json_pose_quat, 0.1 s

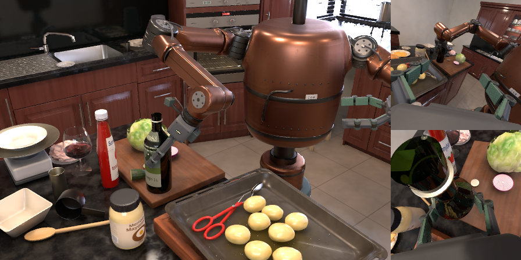R 582 -442 150, -11 -60 -80, -98 18 0, 83. L 529 96 311, -15 -98 -16, -99 15 3, 138. Camera 1575 -156 766, -88 -15 -46, -16 99 -1
{"right": {"position": [0.582, -0.442, 0.150], "rotation": [0.245, 0.607, -0.727, 0.206], "gripper": 0.083}, "left": {"position": [0.529, 0.096, 0.311], "rotation": [0.499, 0.503, -0.570, 0.416], "gripper": 0.138}}

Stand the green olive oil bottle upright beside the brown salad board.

{"right": {"position": [0.583, -0.441, 0.153], "rotation": [0.245, 0.609, -0.727, 0.204], "gripper": 0.060}, "left": {"position": [0.530, 0.096, 0.311]}}
